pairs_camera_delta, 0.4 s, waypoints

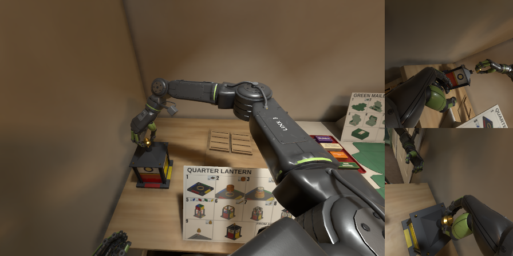R -183 54 584, -1 74 67, -82 37 -43, 20, tips 15 29 124, 24 62 125, 7 64 125, -10 43 56, -22 42 51. L -203 331 422, 62 -58 53, 75 21 -63, 26, tips 15 -27 124, 21 -67 125, 4 -67 126, -12 -68 122, -27 -70 109. Base. Camera 679, 0 -75 -67

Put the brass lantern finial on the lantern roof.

R: position x=+2 y=+0 z=+0 rotation rx=+0.0 ry=+0.0 rz=+0.1 grip=-15 thumb thumb_x=+1 thumb_y=+11 thumb_z=-2 index index_x=+0 index_y=-4 index_z=-1 middle middle_x=+0 middle_y=-6 middle_z=-3 ring ring_x=+0 ring_y=+0 ring_z=+0 little little_x=+0 little_y=+0 little_z=+0 | L: position x=+0 y=+0 z=+0 rotation rx=+0.1 ry=+0.0 rz=+0.0 grip=-1 thumb thumb_x=+0 thumb_y=+0 thumb_z=+0 index index_x=+0 index_y=+0 index_z=+0 middle middle_x=+0 middle_y=+0 middle_z=+0 ring ring_x=+0 ring_y=+1 ring_z=+0 little little_x=+0 little_y=+0 little_z=+0 | base forward=+0 left=+0 turn_left=+0.0
